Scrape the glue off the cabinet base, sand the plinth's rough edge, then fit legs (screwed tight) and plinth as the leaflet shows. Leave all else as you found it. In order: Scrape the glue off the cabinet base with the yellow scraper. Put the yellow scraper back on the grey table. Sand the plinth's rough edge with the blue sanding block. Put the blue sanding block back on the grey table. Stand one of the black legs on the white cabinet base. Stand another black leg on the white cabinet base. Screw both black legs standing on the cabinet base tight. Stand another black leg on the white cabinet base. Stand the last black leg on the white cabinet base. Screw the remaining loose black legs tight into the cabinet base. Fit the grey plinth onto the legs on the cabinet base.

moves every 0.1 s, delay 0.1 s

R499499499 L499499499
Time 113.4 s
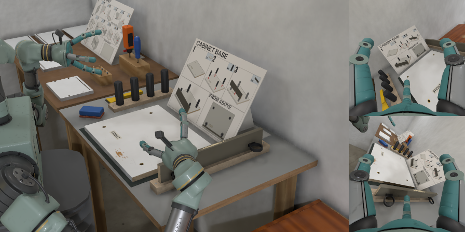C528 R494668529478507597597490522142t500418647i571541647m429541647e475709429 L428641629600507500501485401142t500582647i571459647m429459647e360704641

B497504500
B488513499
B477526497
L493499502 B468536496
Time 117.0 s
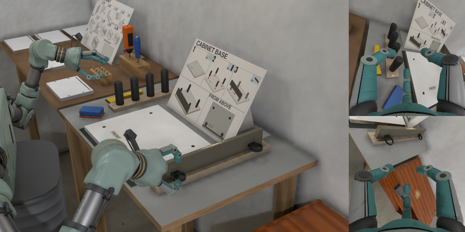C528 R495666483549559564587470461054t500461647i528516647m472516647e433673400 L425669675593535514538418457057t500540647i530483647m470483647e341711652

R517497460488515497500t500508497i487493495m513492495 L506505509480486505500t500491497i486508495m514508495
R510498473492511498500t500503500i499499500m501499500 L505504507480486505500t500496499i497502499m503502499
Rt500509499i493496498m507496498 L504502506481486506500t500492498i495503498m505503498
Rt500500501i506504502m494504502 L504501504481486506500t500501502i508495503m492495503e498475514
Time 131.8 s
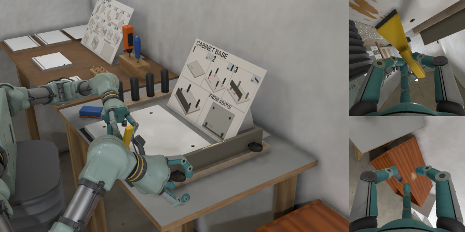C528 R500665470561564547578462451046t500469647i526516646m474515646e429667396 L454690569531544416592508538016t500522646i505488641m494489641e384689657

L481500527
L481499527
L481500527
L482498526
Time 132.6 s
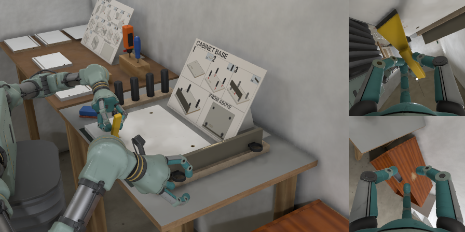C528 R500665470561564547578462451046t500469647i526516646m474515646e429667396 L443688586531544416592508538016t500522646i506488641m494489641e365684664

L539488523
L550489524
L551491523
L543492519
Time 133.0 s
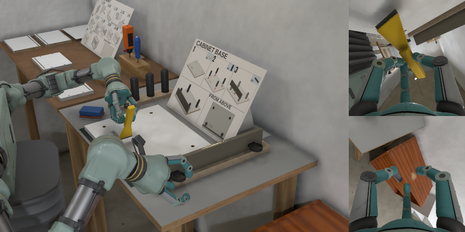C528 R500665470561565547578462451046t500469647i526516646m474515646e429667396 L457685593531544416592508538016t500522646i506488641m494489641e373683662

L527495512
hold
L502498502
hold
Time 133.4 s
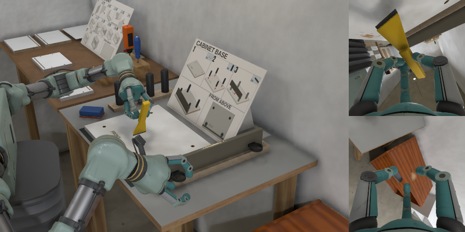C528 R500665470561564547578462451046t500469647i526516646m474515646e429667396 L466684597531544416592508538016t500522646i506488641m494489641e383682659

hold
hold
hold
L497500487
L495500472
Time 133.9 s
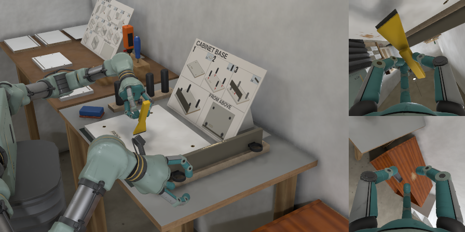C528 R500665470561565547578462451046t500469647i526516646m474515646e429667396 L466683597531544416592508538016t500522646i506488641m494489641e383682659

L493501455499501499500
L492502445
L491503439499502500500
L491503437499502500500
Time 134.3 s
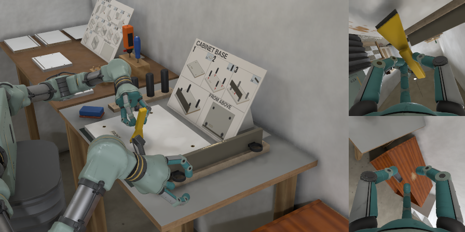C528 R500665470561565547578462451046t500469647i526516646m474515646e429667396 L464684583531543415592507537016t500522646i506488641m494489641e385685658

L491502441
L492502447
L493506462499501499500
L495510477
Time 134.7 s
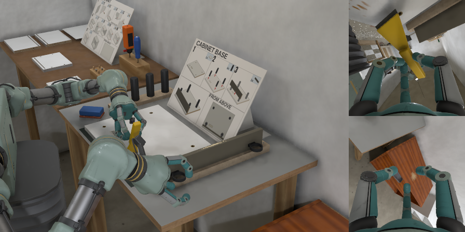C528 R500665470561565547578462451046t500469647i526516646m474515646e429667396 L461686563529543415593508536015t500522646i506488641m494489641e391688653

L497513491
L497512498
L497508502
L497503504
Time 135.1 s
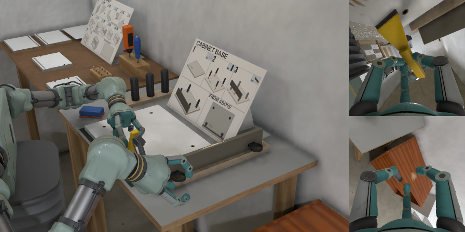C528 R500665470561564547578462451046t500469647i526516646m474515646e429667396 L460690559529542414593508535015t500522645i505488641m494489642e393691651

L496502506
L494501508
L490501514
L486500520
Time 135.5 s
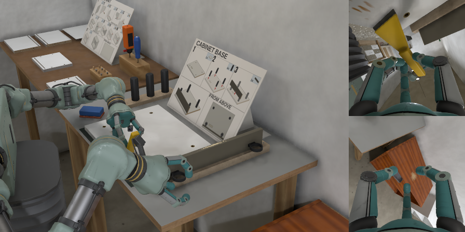C528 R500665470561564547578462451046t500469647i526516646m474515646e429667396 L459690561529542414593507535015t500522645i505488641m494489642e391692652

L483500525
L481500527
L481501528
L481501528
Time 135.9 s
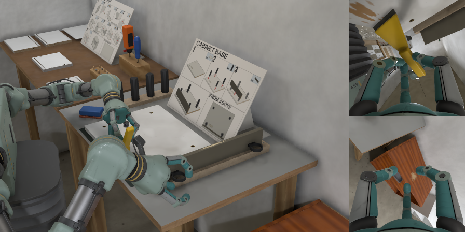C528 R500665470561564547578462451046t500469647i526516646m474515646e429667396 L454690569529542414593507535015t500522645i505488641m494489642e384691656

L481501527
L481500527
L481500527
L481500527
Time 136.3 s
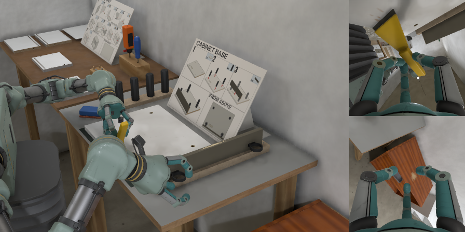C528 R500665470561564547578462451046t500469647i526516646m474515646e429667396 L449690578529542414593507535015t500522645i505488641m494489642e374689660

L482496525
L486492524
L496489525
L509488528
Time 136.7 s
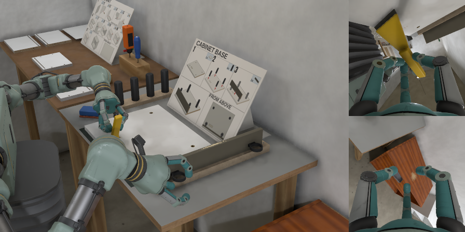C528 R500665470561564547578462451046t500469647i526516646m474515646e429667396 L444689586529542414593507535015t500522645i505488641m494488642e366686663

L523489535
L534491542
L540492547
L541493549
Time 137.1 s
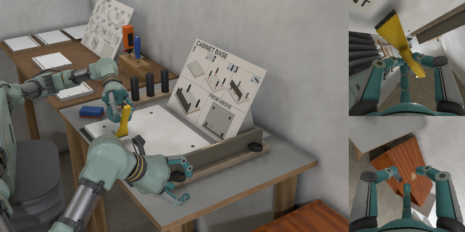C528 R500665470561564547578462451046t500469647i526516646m474515646e429667396 L452686598529542414593508535015t500522645i505488641m494488642e368684663

L537493544
L530494536
L519495522
L509497511
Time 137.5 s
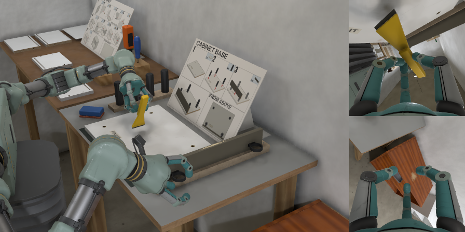C528 R500665470561565547578462451046t500469647i526516646m474515646e429667396 L465684612529542414593508535015t500522645i505488641m494488642e380681661

hold
hold
hold
hold
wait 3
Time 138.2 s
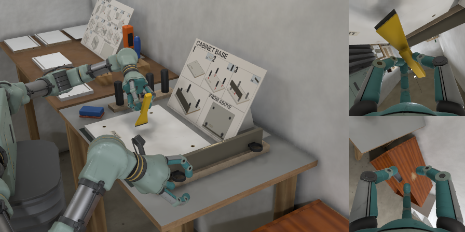C528 R500665470561564547578462451046t500469647i526516646m474515646e429667396 L467684614529542414593508535015t500522645i505488641m494488642e382680660

hold
L499499499
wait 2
L497499484
L496500468
L494500449500501500500
L493501439499501500500
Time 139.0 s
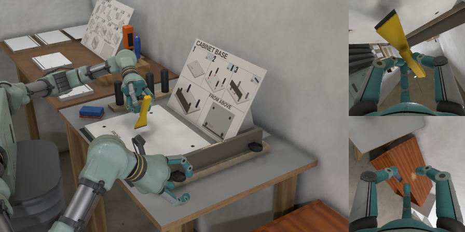C528 R500665470561565547578462451046t500469647i526516646m474515646e429667396 L466685608529542414593507535015t500522645i505488641m494488642e382681660

L493500432
L492501431498501499500
L492500431
L492501432498501499500
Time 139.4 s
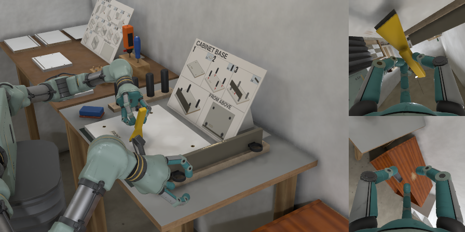C528 R500665470561565547578462451046t500469647i526516646m474515646e429667396 L463685585528541413594508534015t500522645i505488641m494488642e384686658

L493500435
L493502441499501500500
L495506456
L496511473499501500500
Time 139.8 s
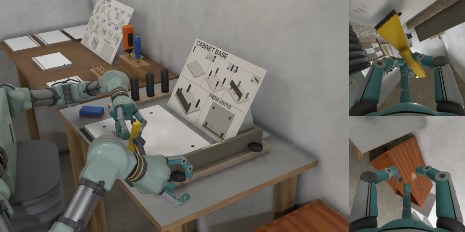C528 R500665470561565547578462451046t500469647i526516646m474515646e429667396 L460686564527540413594508533015t500522645i505488641m494488642e391690653

L497513489
L497512498
L496507503
L496503504
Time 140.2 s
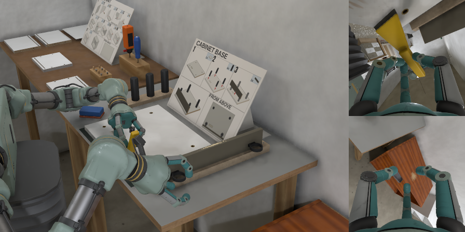C528 R500665470561564547578462451046t500469647i526516646m474515646e429667396 L460690559527539412594508532015t500522645i505488641m494488642e392693651

L495502506
L494502508
L491501514
L486501521
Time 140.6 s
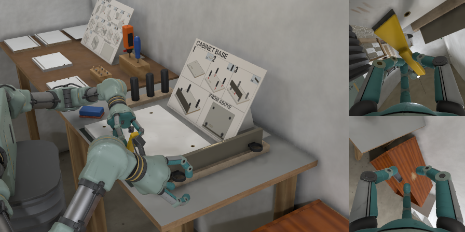C528 R500665470561564547578462451046t500469647i526516646m474515646e429667396 L459691561527539412594508532015t500522645i505488641m494488642e391694651

L482501526
L480500529
L480500529
L481500529
